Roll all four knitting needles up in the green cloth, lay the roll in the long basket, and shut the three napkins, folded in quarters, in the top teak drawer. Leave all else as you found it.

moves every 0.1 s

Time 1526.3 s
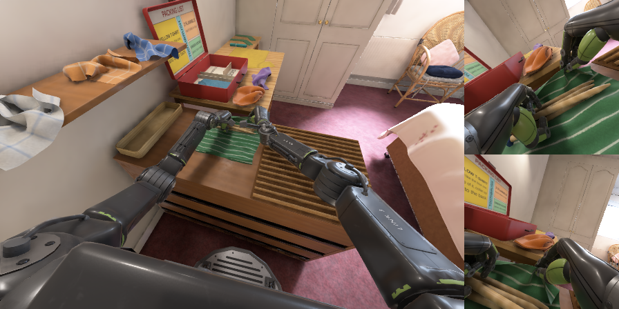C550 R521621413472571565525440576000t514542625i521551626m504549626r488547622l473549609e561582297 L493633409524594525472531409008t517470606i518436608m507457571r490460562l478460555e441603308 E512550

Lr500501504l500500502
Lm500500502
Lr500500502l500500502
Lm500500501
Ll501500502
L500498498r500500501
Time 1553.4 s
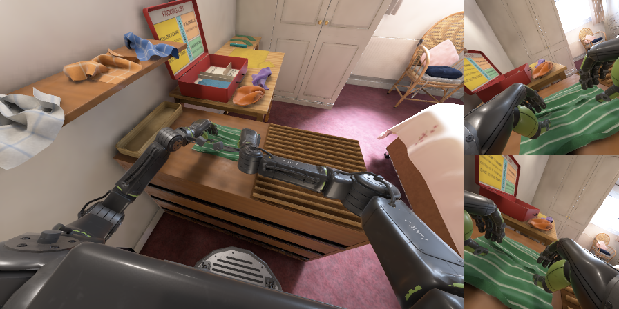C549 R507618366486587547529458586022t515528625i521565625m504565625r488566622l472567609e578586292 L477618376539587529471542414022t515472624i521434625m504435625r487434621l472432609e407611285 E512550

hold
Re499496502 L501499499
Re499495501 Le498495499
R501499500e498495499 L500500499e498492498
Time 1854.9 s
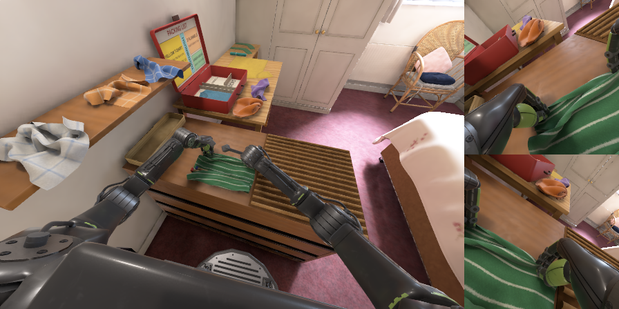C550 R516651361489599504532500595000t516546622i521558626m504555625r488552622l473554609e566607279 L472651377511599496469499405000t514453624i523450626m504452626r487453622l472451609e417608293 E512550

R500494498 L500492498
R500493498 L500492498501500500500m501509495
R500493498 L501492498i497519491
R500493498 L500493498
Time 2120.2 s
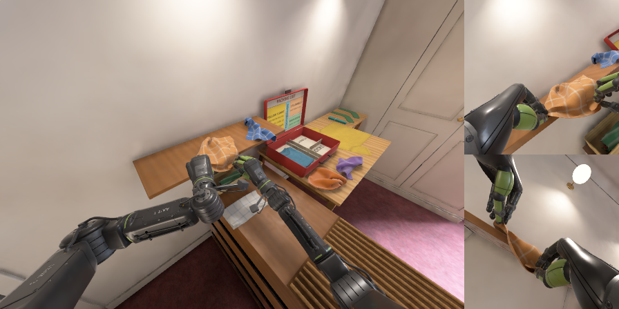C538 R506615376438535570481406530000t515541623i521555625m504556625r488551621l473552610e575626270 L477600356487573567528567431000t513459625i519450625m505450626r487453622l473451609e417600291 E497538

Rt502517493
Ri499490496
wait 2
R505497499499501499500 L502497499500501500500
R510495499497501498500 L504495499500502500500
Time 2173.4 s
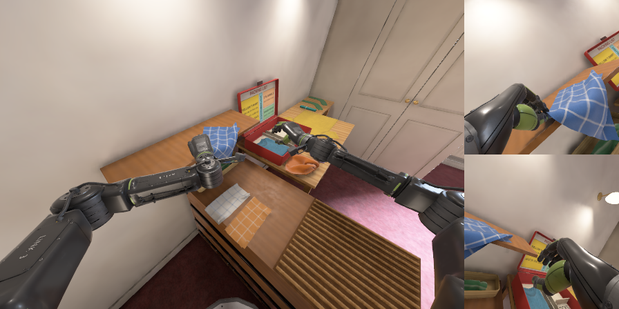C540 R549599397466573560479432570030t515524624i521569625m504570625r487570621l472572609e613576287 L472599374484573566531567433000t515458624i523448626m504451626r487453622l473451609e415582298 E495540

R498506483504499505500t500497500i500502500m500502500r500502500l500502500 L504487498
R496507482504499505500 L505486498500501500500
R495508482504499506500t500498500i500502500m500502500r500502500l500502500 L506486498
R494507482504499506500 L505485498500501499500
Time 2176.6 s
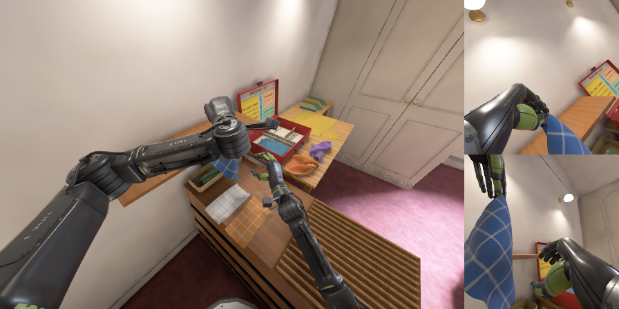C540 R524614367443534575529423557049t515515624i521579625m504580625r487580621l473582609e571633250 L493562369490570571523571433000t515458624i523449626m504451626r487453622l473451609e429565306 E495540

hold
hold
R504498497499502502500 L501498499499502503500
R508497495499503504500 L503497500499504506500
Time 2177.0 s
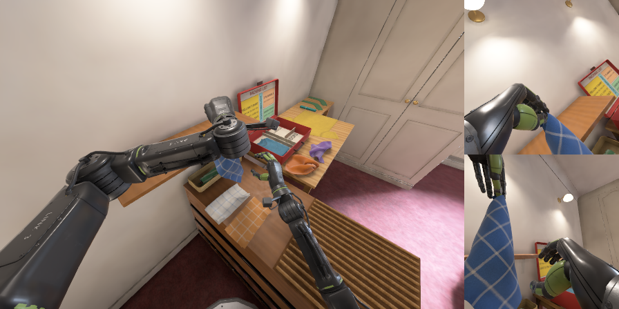C540 R525614367443534575529423557049t515515624i521579625m504580625r487580621l473582609e571633249 L493562369490570571523571433000t515458624i523449626m504451626r487453622l473451609e429565306 E495540

R511495494498503506500 L504496500499505508500
R513495493498503507500 L505497500498506509500e497489500
R515495492497504507500e500501490 L506496500498506510500
R516495492497505508500e500504491 L506496501498507511500
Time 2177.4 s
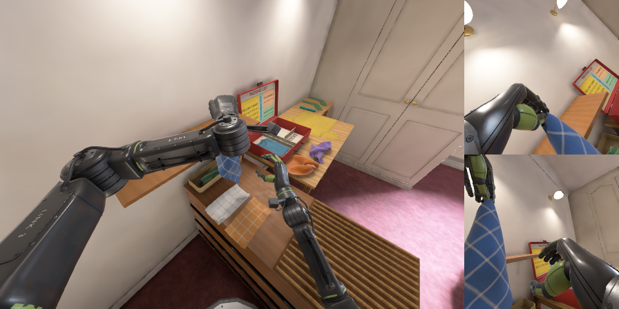C540 R531613365444531577540429558049t515515624i521579625m504580625r487580621l473582609e570634244 L495562370486570570506571430000t515458624i523449626m504451626r487453622l473451609e429561307 E495540

R517496492497505508500 L506497501498508512500
R516494492498505508500 L507493501498508512500
R515495492497505508500 L507495501497508513500
R514495492497504507500 L508496501497509513500
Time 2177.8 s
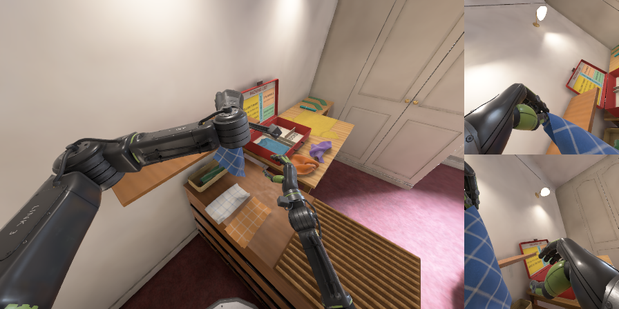C540 R539610362447528580553438557049t515515624i521579625m504580625r487580621l473582609e569635240 L499559371481570569484567427000t515458624i523449626m504451626r487453622l473451609e429556307 E495540

R513496493498504506500 L508495501498509513500e501487500
R511496494499504505500e496500494 L508495501498509514500e500484499
R507497496499502504500e499502497 L508495501498509514500
R504498497499501503500 L507496500497509514500
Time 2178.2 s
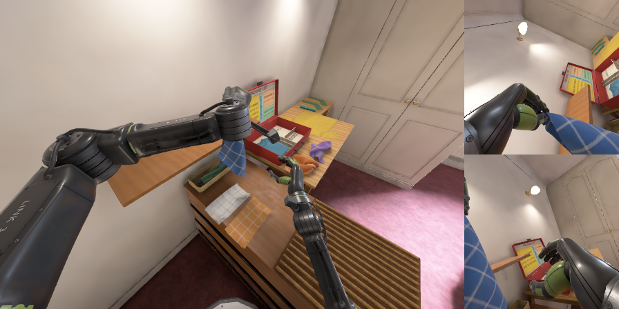C540 R544609360448526581560444556049t515515624i521579625m504580625r487580621l473582609e568635237 L502558372476568569461558429000t515458624i523449626m504451626r487453622l473451609e429550307 E495540

R502497498 L508494500497509513500
L507495501498508513500
L507496501498508512500
L507496500498508511500t503478491
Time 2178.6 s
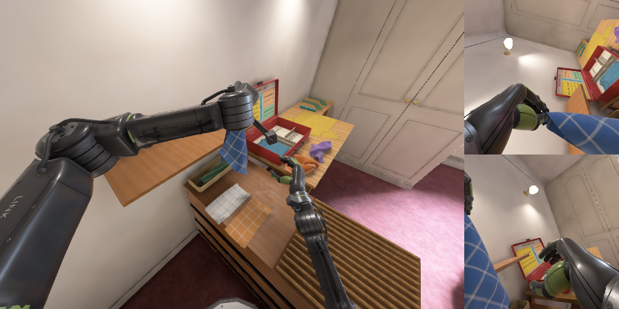C540 R544609359448526582562445556049t515515624i521579625m504580625r487580621l473582609e568635237 L506556373471565570442546433000t515457624i523449626m504451626r487453622l473451609e431545306 E495540

L506496500498507511500
L505496500498506510500
L504496500498506509500
L504497500499505508500
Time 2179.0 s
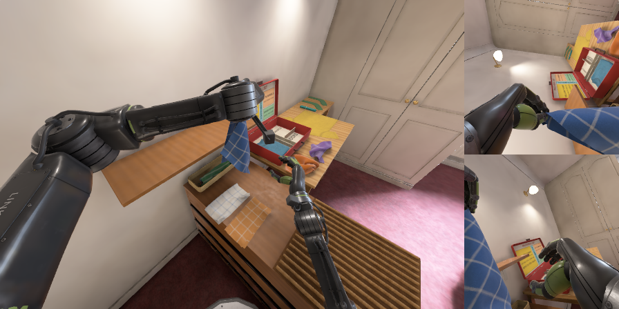C540 R544609359448526582561445556049t515515624i521579625m504580625r487580621l473582609e568635236 L508555374468563571429533438000t515457624i523448626m504450626r487453622l473451609e432542306 E495540

L503497500499504506500
L502497499499504505500
hold
hold
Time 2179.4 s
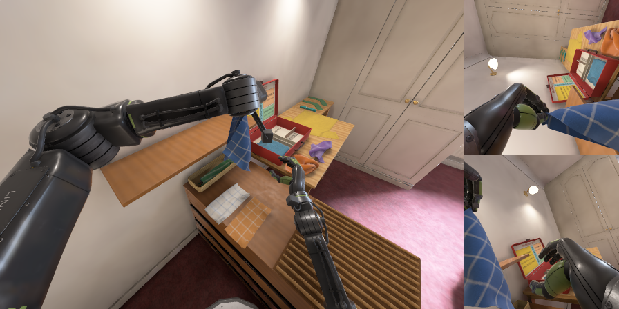C540 R544609359448526582561445556049t515515624i521579625m504580625r487580621l473582609e567635236 L510554374467561572424527441000t515457624i523448626m504450626r487453622l473451609e433540306 E495540

hold
L499499499
hold
hold
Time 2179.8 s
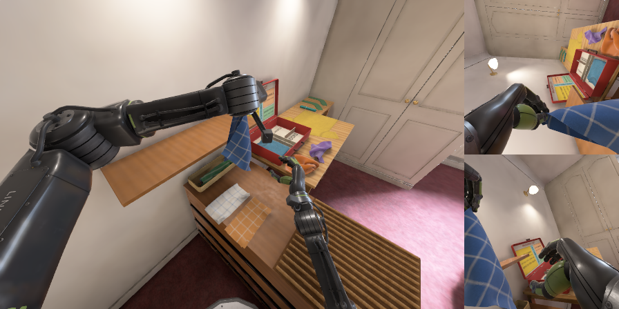C540 R544609359448526582561445556049t515515624i521579625m504580625r487580621l473582609e568635236 L510554374467562572424527441000t515457624i523448626m504450626r487453622l473451609e433540306 E495540

hold
hold
L499499498502500502500
L500499498504500504500
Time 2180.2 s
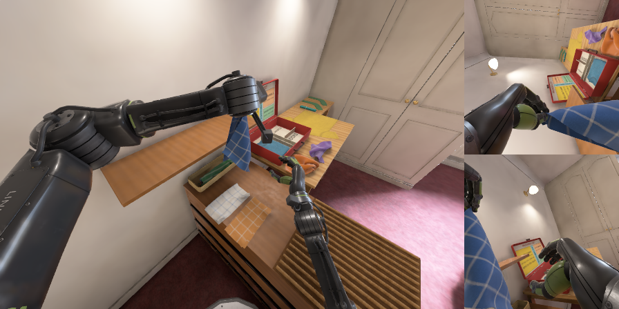C540 R544609359448526582561445556049t515515624i521579625m504580625r487580621l473582609e568635236 L510554374466560572423527442000t515457624i523448626m504450626r487453622l473451609e433540306 E495540

L501498497505500504500
L501497497506500505500e502495499
L501498497507499506500
L501498497508499506500
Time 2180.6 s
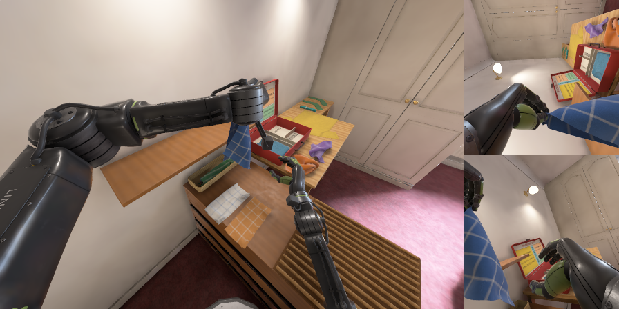C540 R544609359448526582561445556049t515515624i521579625m504580625r487580621l473582609e568635236 L510554374461551577422526443000t515457624i523448626m504451626r487453622l473451609e435538306 E495540

L501499498508500507500
L501498498508500507500
L501498497509500507500
L501498497509500508500
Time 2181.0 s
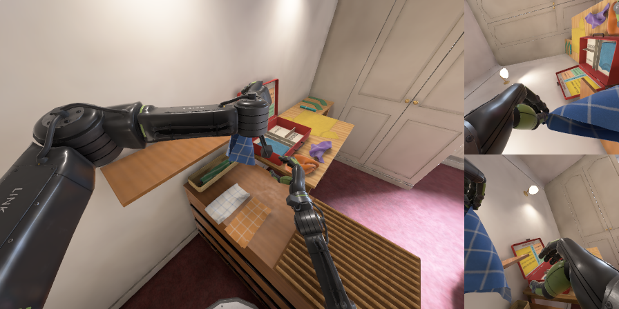C540 R544609359448526582561445556049t515515624i521579625m504580625r487580621l473582609e568635237 L511553373457537582419525447000t515457624i523448626m504451626r487453622l473451609e437538306 E495540

L501499497509500508500
L501498498509499508500
L501498498509499508500
L501498498509500508500
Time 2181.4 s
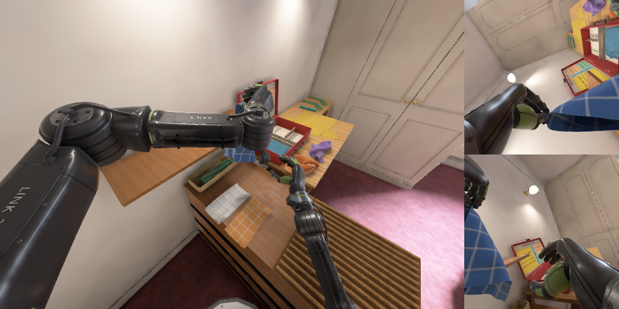C540 R544609359448526582561445556049t515515624i521579625m504580625r487580621l473582609e568635237 L512552373453520586417521449000t515457624i523448626m504451626r487453622l473451609e439538306 E495540

L501498497509500508500
L500498497509500508500e504495499
L500499498509500507500
L500499498508500506500
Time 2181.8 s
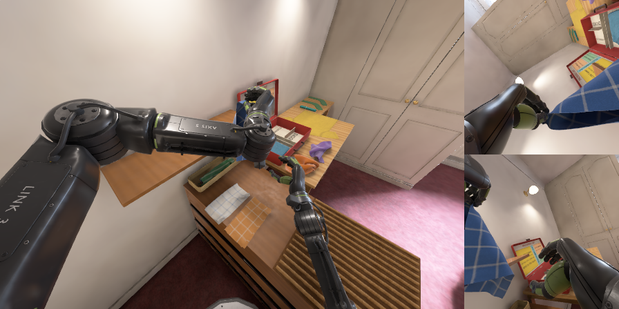C540 R544609359448526582561445556049t515515624i521579625m504580625r487580621l473582609e567635237 L512551373452502587414518452000t515457624i523448626m504451626r487453622l473451609e441536306 E495540

L500499498507499506500
L501498498507499506500
L500498498506500505500
L500498498505500505500
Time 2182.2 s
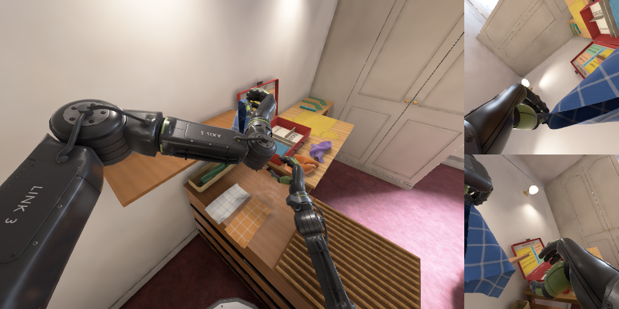C540 R544609359448526582561445556049t515515624i521579625m504580625r487580621l473582609e567635236 L513550372451489587413516453000t515457624i523448626m504451626r487453622l473451609e443537306 E495540

L499499499504500504500
L499499499504500503500
L499499499
hold
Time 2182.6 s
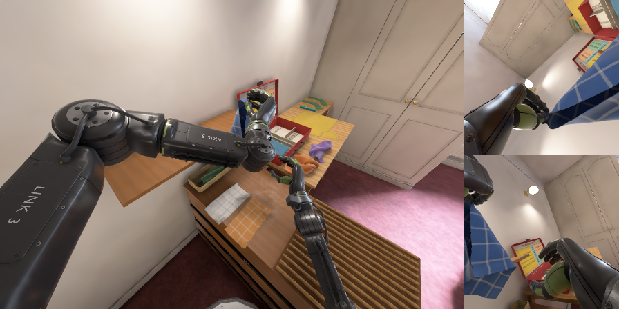C540 R544609359448526582561445556049t515515624i521579625m504580625r487580621l473582609e567635237 L513550372452482586412514454000t515457624i523448626m504451626r487453622l473451609e444537306 E495540

hold
hold
hold
hold
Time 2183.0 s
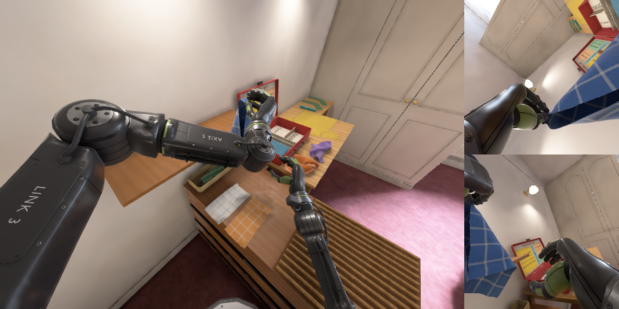C540 R544609359448526582561445556049t515515624i521579625m504580625r487580621l473582609e567635237 L513550372452482586412514454000t515457624i523448626m504451626r487453622l473451609e444537306 E495540

hold
hold
L500498498500498500500
L501497499500496500500e506505501
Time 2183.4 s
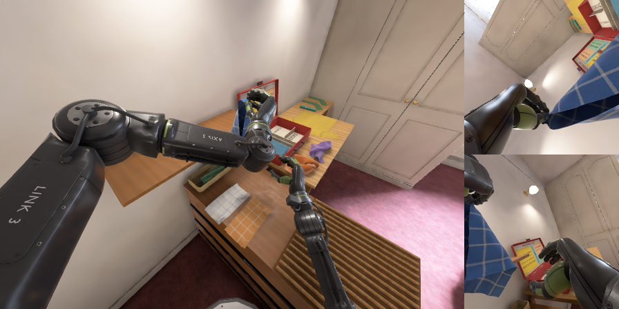C540 R544609359448526582561445556049t515515624i521579625m504580625r487580621l473582609e567635237 L513550372451483585413514453000t515457624i523448626m504451626r487453622l473451609e444537306 E495540

L502497499500494500500e510510502
L502498499500493500500
R499498499 L502497500500493500500e514511502
L503496499501492500500
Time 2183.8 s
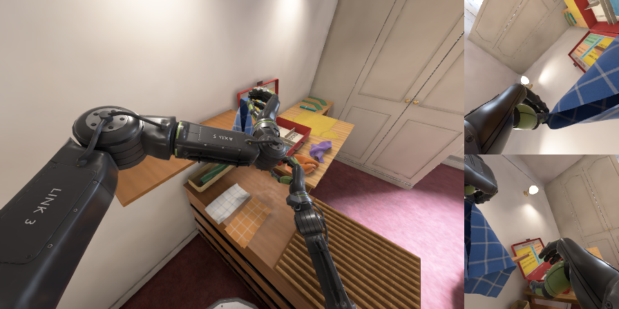C540 R544608359448526582561445556049t515515624i521579625m504580625r487580621l473582609e567635237 L514549373443483580418513445000t515457624i523448626m504451626r487453622l473451609e449540307 E495540

L503497499501492500500e516509500
L503497499500492500500
L503497499500492500500e516510499
L503497499500492500500
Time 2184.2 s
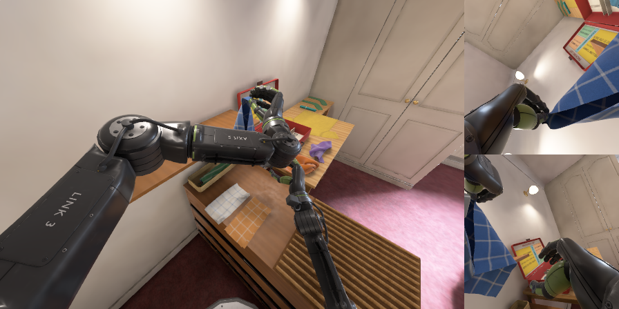C540 R544609359448526582561445556049t515515624i521579625m504580625r487580621l473582609e567635237 L516548373434482573425514435000t515456624i523448626m504451626r487453622l473451609e457544307 E495540

L502497500500493500500e516512499
L501497500500494500500
L500498499500495500500e512510499
L500498498500496500500e510509499
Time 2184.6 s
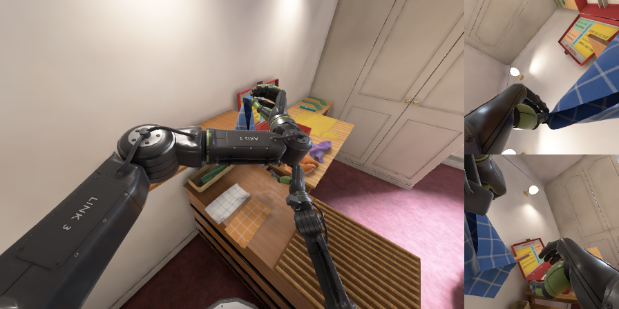C540 R544609359448526582561445556049t515515624i521579625m504580625r487580621l473582609e567635237 L516547373427483566432514428000t515456624i523448626m504451626r487453622l473451609e462548306 E495540

L500498498
hold
hold
hold
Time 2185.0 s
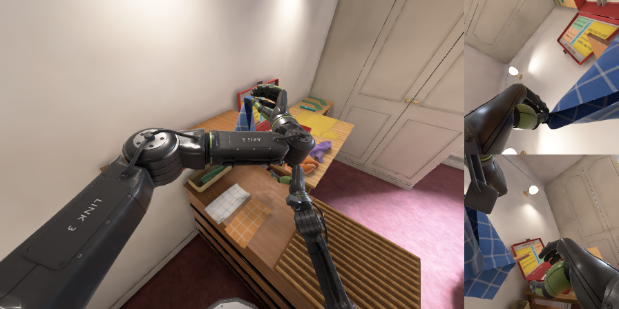C540 R544609359448526582561445556049t515515624i521579625m504580625r487580621l473582609e567635237 L517547373426483565433513427000t515456624i523448626m504451626r487453622l473451609e463549306 E495540

L499499499
hold
hold
hold
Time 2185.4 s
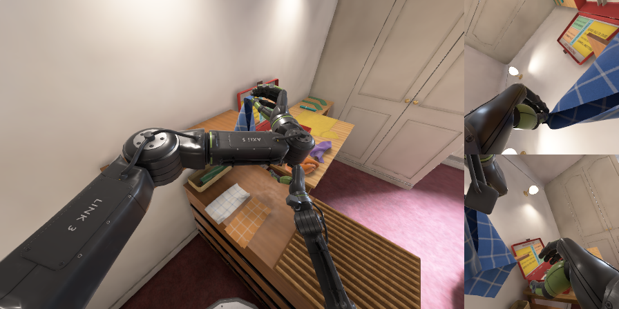C540 R544609359448526582561445556049t515515624i521579625m504580625r487580621l473582609e567635237 L517547373426483565433513427000t515456624i523448626m504451626r487453622l473451609e463549306 E495540

R497498499503500499500 L499498498
R495497500507499498500t500499500i500501500l500501500 L499497498e500504500
R493496500509499497500 Le500504500
R492495500511499497500 L499497499
